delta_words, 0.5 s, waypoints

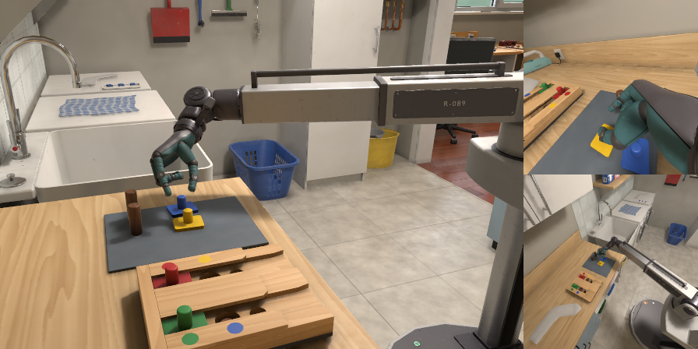R -167 374 845, 34 69 -64, -88 -1 -47, 17, tips 15 22 122, 15 72 123, 6 36 87, -8 31 78, -18 32 71. Base. Camera 1339, 0 38 93, 100 0 0

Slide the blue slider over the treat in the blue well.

R left 10 down 22 away 56 ccw 1 open 1t500500500i500500500m500500500r500500500l500500501 B500500500
